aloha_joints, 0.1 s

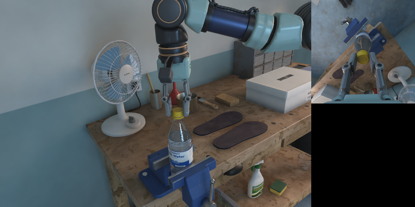R joints -53 28 81 0 -108 95, 301 398 282, 0 1 -100, 67 74 0, 30. Torso joints 586. Camera -138 685 544, 81 -42 -42, -50 -86 -11
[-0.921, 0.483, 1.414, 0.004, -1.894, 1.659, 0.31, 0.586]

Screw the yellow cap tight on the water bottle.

[-0.921, 0.470, 1.401, -0.006, -1.872, 2.136, 0.00, 0.586]
